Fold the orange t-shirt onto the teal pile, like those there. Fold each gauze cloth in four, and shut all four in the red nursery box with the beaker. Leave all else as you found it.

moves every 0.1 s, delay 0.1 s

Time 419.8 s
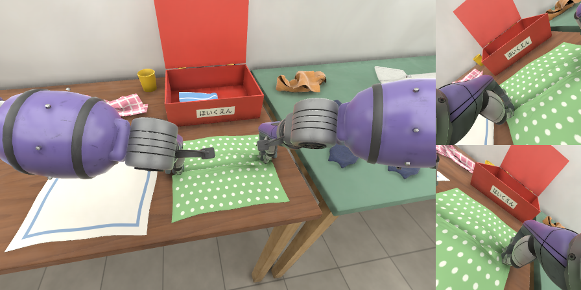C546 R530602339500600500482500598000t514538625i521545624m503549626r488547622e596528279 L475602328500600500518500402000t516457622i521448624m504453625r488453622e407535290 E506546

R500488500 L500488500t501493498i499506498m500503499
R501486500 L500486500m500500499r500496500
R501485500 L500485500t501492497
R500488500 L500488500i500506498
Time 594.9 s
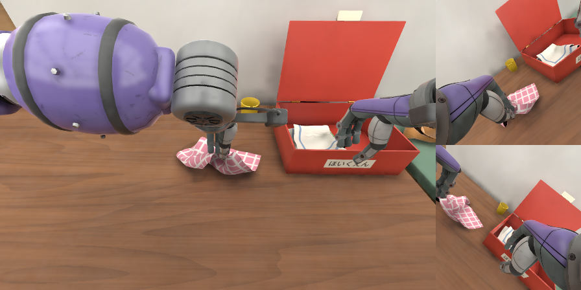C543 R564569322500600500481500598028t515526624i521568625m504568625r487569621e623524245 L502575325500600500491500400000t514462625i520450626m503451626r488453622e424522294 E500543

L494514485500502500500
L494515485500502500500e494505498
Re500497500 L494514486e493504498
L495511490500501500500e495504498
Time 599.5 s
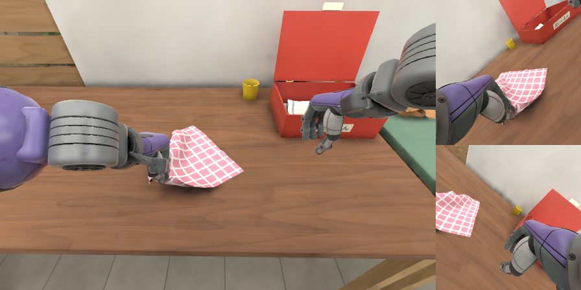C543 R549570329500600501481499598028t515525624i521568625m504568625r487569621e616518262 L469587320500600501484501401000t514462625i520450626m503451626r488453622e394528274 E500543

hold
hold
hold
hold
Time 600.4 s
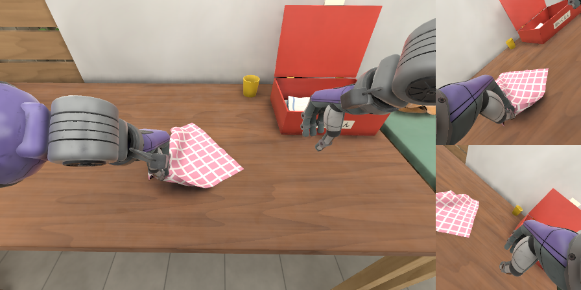C545 R549570329500600500481500598028t515525624i521568625m504568625r487569621e616517261 L469587320500600500484500401000t514462625i520450626m503451626r488453622e393527273 E500544

hold
hold
hold
hold
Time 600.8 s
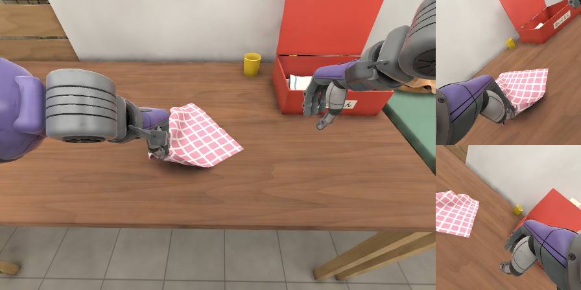C549 R549568330500600500481500598028t515525624i521568625m504568625r487569621e616516262 L469585321500600500484500401000t514462625i520450626m503451626r488453622e393526274 E500549

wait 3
R495503502500498500500
R489506504500496500500
R481510507500493500500
R477512509500491500500
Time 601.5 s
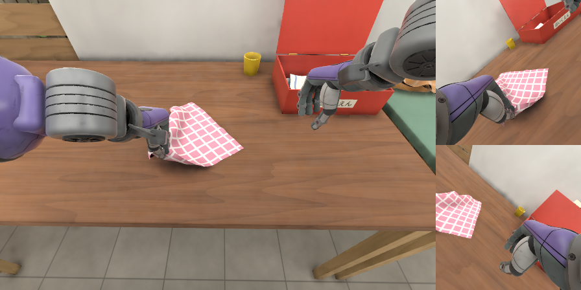C549 R547570331500600500478500598028t515525624i521568625m504568625r487569621e614516263 L469585321500600500484500401000t514462625i520450626m503451626r488453622e393526274 E500549

R475514509500490500500
R476514509500490500500
R476514509500490500500
R477514509500490500500
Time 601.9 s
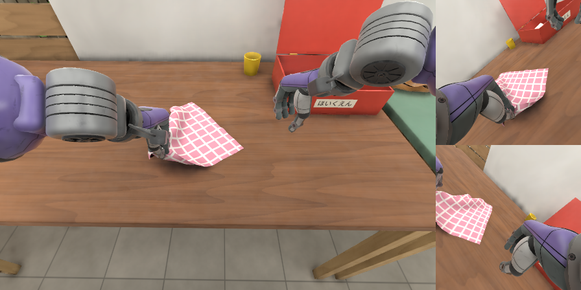C549 R536576335500600500463500593028t515525624i521568625m504568625r487569621e609517271 L469585321500600500484500401000t514462625i520450626m503451626r488453622e393526274 E500549

R478515508500490500500e486501516
R479515507501490500500
R480514507501490500500
R480514507500490501500
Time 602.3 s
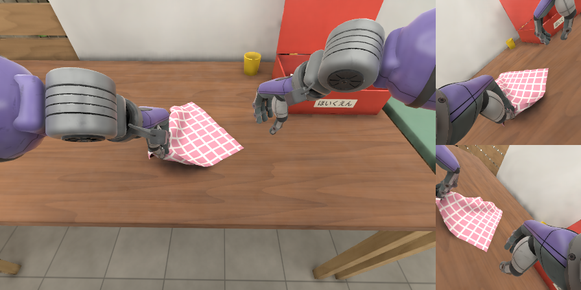C549 R528581338501600500452500588028t515525624i521568625m504568625r487569621e603517278 L469585321500600500484500401000t514462625i520450626m503451626r488453622e394526274 E500549

R481514507500490501500
R482515507500490500500
R482514507500489500500
R481514506500488500500
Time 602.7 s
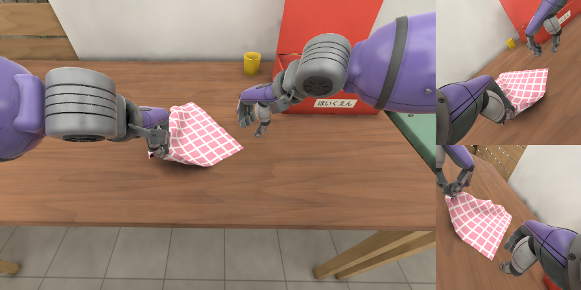C549 R519588341500600500438500578028t515525624i521568625m504568625r487569621e597520284 L469585321500600500484500401000t514462625i520450626m503451626r488453622e393526274 E500549

R482515506500488500500
R484515506500489500500
R488514505501491501500
R491513503501494501500
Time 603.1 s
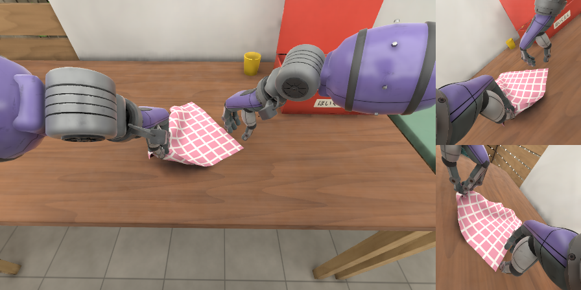C549 R511594343501600500425501567028t515525624i521568625m504568625r487569621e591524289 L469585321500600500484500401000t514462625i520450626m503451626r488453622e393526274 E500549

R495513501500497500500
R498513501
R500512500
R501511500
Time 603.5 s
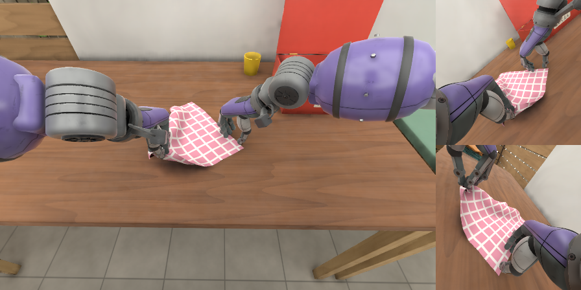C549 R510599344500600500423500564028t515525624i521568625m504568625r487569621e588527291 L469585321500600500484500401000t514462625i520450626m503451626r488453622e393526274 E500549

R501508500e498501501
R500506500
R500504500
R500505500
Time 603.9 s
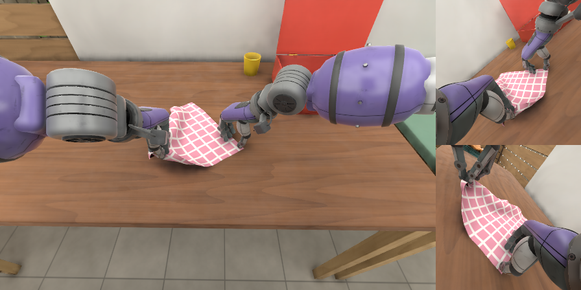C549 R510603344500600500423500564028t515525624i521568625m504568625r487569621e587529291 L469586321500600500484500401000t514462625i520450626m503451626r488453622e393526274 E500549

hold
hold
R501504500
Rm500501500
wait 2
Rt500505500i500495500m500496500r500496500
hold
Rm500495500r500496500
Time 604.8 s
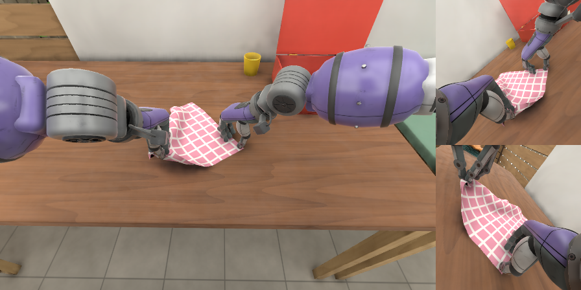C549 R510603344500600500423500564025t515526624i521566625m504567625r487567621e587529291 L469586321500600500484500401000t514462625i520450626m503451626r488453622e393526274 E500549

Rt500505500i500495500m500495500r500496500
Rt500505500i500495500m500495500r500496500
Rt500505500i500495500m500495500r500496500
Rt500506500i500495500m500495500r500495500
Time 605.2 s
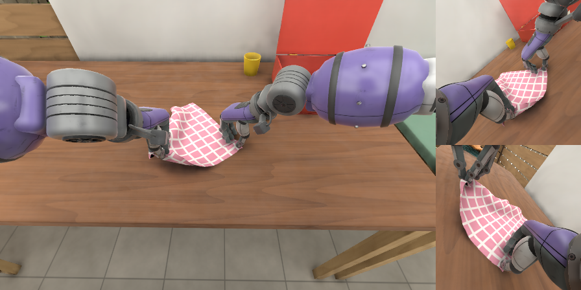C549 R510603344500600500423500564016t515529625i521561626m504561625r487563621e587529291 L469586321500600500484500401000t514462625i520450626m503451626r488453622e393526274 E500549

Rt500506500i500495500m500495500
Rt500506500i500494500m500495500r500495500
Rt501507500i500494500m500495500r500495500
Rt501507499i500494499m500495500r500495500
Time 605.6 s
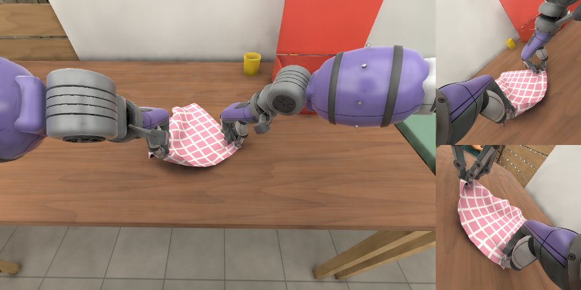C549 R510603344500600500423500564006t514534625i521555626m504555625r487558621e587529291 L469586321500600500484500401000t514462625i520450626m503451626r488453622e393526274 E500549

Rt501508499i500493499m500495500r500495500
Rt501503499m500495500r500495500
Rt501506498i499497499m500499499r500494500
Rt501512497i499494498m500498499
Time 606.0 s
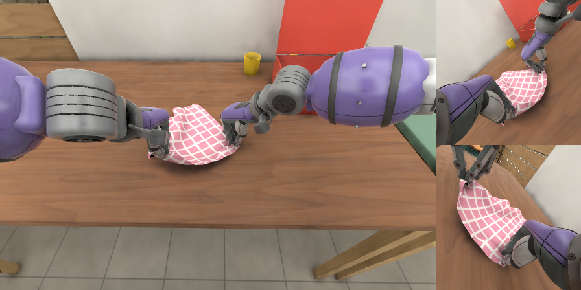C549 R510603344500600500423500564000t514537625i522551626m504550626r487551622e587529291 L469586321500600500484500401000t514462625i520450626m503451626r488453622e393526274 E500549

Rt502517495i499492497m501497498
Rt502518494i499491496
hold
Rm500496498
hold
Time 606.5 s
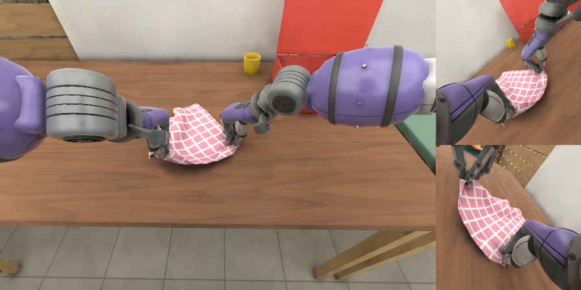C549 R510603344500600500423500564000t514539625i522552626m505550626r487547622e587529291 L469586321500600500484500401000t514462625i520450626m503451626r488453622e393526274 E500549

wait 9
R500503500
R500502500
R500500500
R501498499
R501496500
R500494500
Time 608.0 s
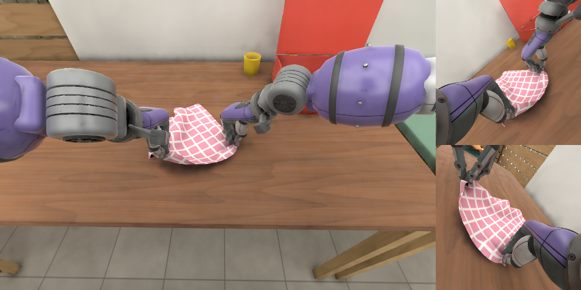C549 R510602344500600500423500564000t514539625i521552626m504550626r487547622e587529291 L469586321500600500484500401000t514462625i520450626m503451626r488453622e393526274 E500549

R500494500
R500493499
R501491499500501500500
R501490499500502500500
